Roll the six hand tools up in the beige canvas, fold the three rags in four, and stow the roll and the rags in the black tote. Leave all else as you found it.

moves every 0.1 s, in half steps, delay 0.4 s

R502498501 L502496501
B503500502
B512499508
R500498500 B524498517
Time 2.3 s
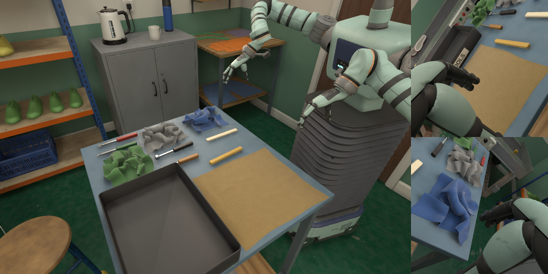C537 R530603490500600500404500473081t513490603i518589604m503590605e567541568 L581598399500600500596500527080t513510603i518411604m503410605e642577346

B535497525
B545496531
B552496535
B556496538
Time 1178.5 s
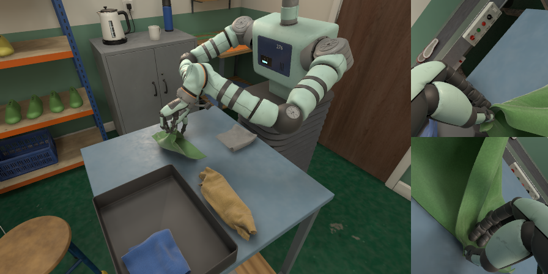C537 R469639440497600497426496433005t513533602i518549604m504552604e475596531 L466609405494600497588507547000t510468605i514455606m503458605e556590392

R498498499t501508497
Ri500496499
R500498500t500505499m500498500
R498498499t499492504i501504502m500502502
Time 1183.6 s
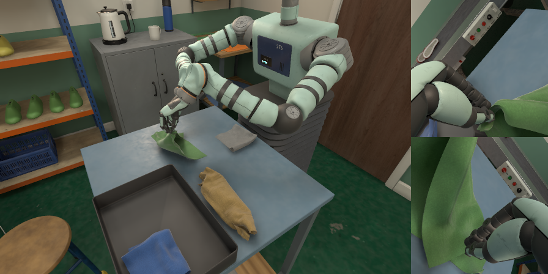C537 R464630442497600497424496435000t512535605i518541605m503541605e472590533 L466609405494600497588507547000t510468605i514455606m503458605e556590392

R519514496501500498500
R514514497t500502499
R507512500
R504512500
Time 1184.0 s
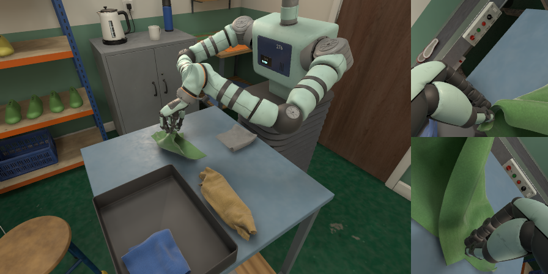C537 R468633441499600499424499435000t512535605i518541605m503541605e473591531 L466609405494600497588507547000t510468605i514455606m503458605e556590392

R503512502t501503499
R502512501t501504499
R502510501
R502504501t501512498i499494498m500495499
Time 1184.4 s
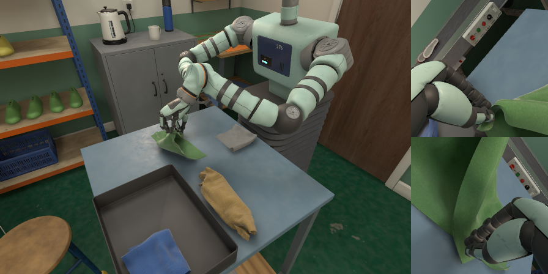C537 R470636440500600500424500435000t511534605i518541605m503541605e474594530 L466609405494600497588507547000t510468605i514455606m503458605e556590392

R502500501t502517495i499490496m500493498
Rt502520493i498489495m501492497
Rt503519493i497489495
Ri496491496
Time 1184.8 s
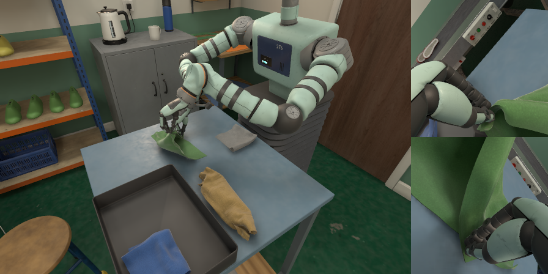C537 R470639440500600500424500435000t512536605i518541605m503541605e475595530 L466609405494600497588507547000t510468605i514455606m503458605e556590392

hold
Ri499489495
R503498507500502500500 L506498506
R503498514 L509500512
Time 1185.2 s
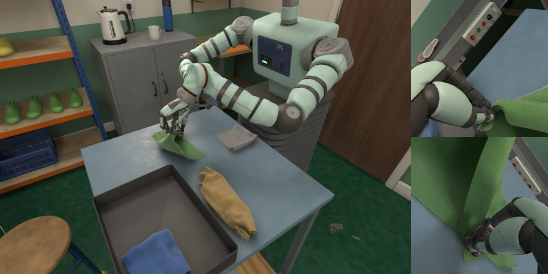C537 R470639440499600500424499435000t511540605i517539605m504538605e475595530 L466609405494600497588507547000t510468605i514455606m503458605e556590392

R503498518500502500500 L512502519
R501498522 L513502520
R501498524501504498500 L515504521
R502498523 L514506523e503502499
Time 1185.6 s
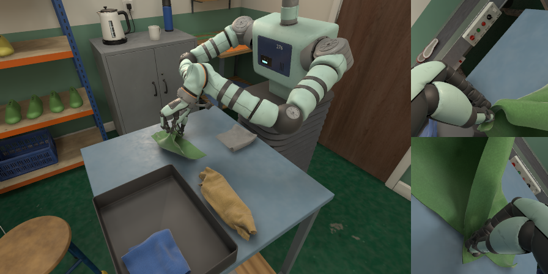C537 R470639441499600500423499436000t511539605i517539604m504538605e475595530 L467609406494600497588507547000t510468605i514455606m503458605e556590392

R501498522500502500500 L515506521e502502501
R499498521500504500500 L515504521
R498498522500504500500 L515506521
R496498521 L513506520
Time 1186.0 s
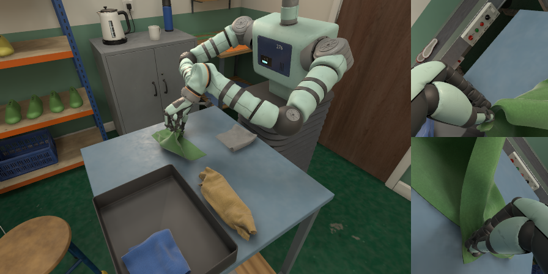C537 R470639446500600500422500437000t511540605i517539604m504538605e474596534 L469611410493600497588507547000t510468605i514455606m503458605e557592392

R497498520500502500500 L513506520
R497498520500504500500 L514508518
R497498517 L514508516
R498498515500502500500 L512504515
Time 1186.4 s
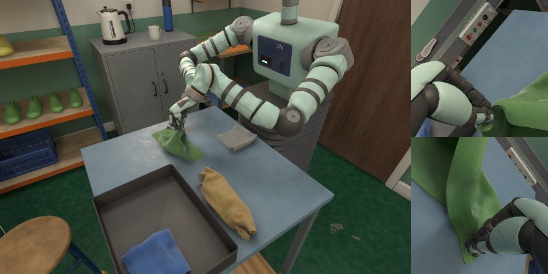C537 R469639450500600500421500439000t511540605i517539604m504538605e474596538 L472613415493600497588507547000t510468605i514455606m503458605e558593392

L508500510
hold
hold
hold
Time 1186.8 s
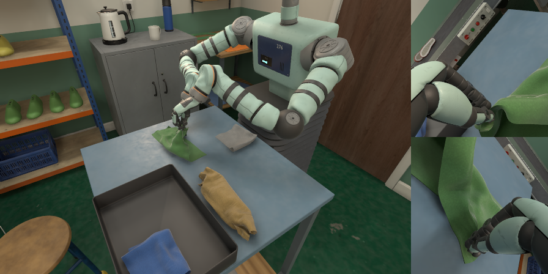C537 R468639454500600500420500441000t511540605i517539604m504538605e474595541 L475615418494600497588507547000t510468605i514455606m503458605e559595393

R502494501
R502488501
R502482501
R502480501
R503478499
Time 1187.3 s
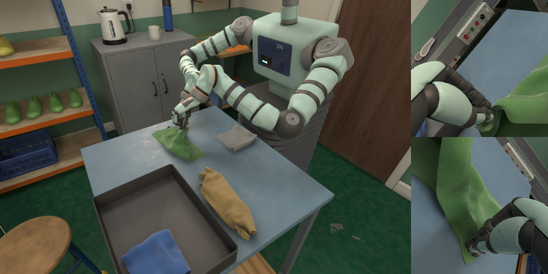C537 R468639455500600500419500441000t511540605i517539604m504538605e474595542 L475615419494600497588507547000t510468605i514455606m503458605e559596393

R503478499
R502486501
Rt502498500i501502501m499504500
R502496501
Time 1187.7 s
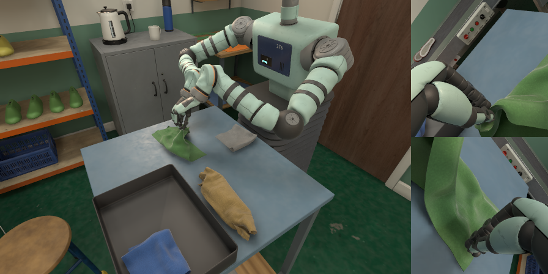C537 R468636455500600500419500441000t511539605i517539604m504538605e473594542 L475615419494600497588507547000t510468605i514455606m503458605e559596393

hold
Rt501496500i500501500
Rt501497500i500501500
Rt500495500i501503501m499503501
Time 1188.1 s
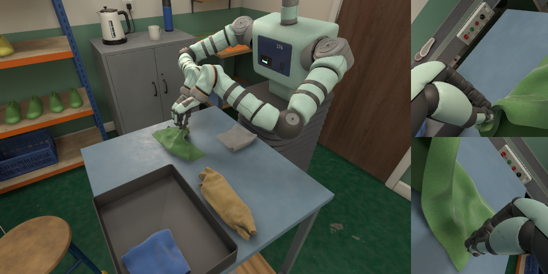C537 R468634455500600500419500441000t511540604i518541605m504540605e473593542 L475615419494600497588507547000t510468605i514455606m503458605e559596393

R501496498t500488501i502511502m499511502e496494495
R499494497t500481501i503518502m499519503
R497494498t500481500i500514500m500516500
R497494498t501488500i500514500m501510499
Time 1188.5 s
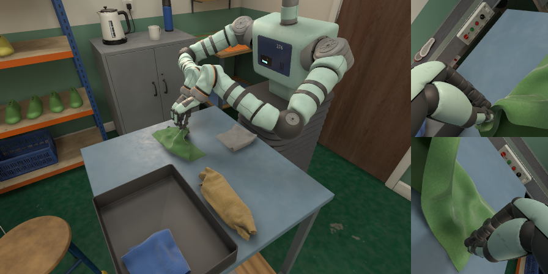C537 R468634455500600500419500441000t511539603i518540605m503541605e472593542 L475615419494600497588507547000t510468605i514455606m503458605e559596393

R498494499i499507499
R498494499t501498500i499503499
R499494497t501500500
R499496497i499499499m500499499
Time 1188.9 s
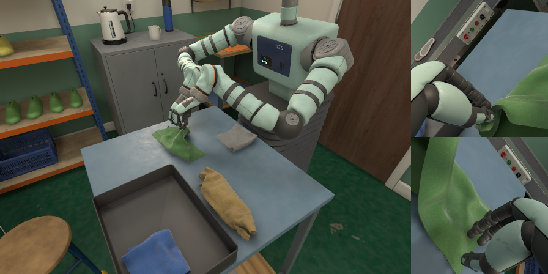C537 R467633454500600500419500441024t511521604i520556607m502558606e472592542 L475615419494600497588507547000t510468605i514455606m503458605e559596393

R498496499
R498494499i499500500
hold
hold
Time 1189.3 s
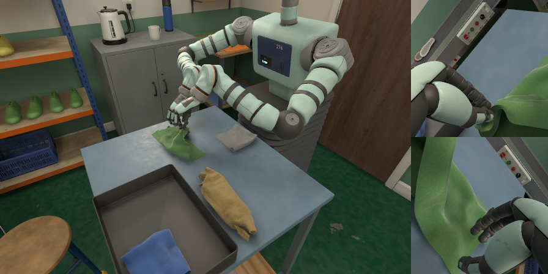C537 R467633453500600500419500441031t512518604i519560606m503561606e472591541 L475615419494600497588507547000t510468605i514455606m503458605e559596393

hold
R504504500
R504510500
R504514500
R504514500
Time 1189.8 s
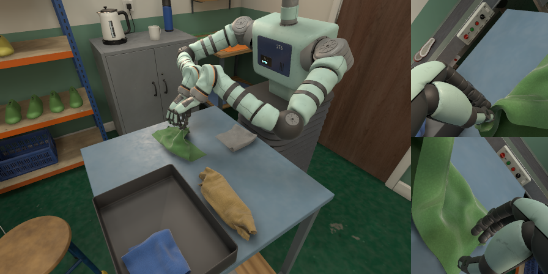C537 R466633453500600500419500441030t512518604i518560606m503560605e472591541 L475615419494600497588507547000t510468605i514455606m503458605e559596393

R502514501
R502514501
R504512500
R504510500
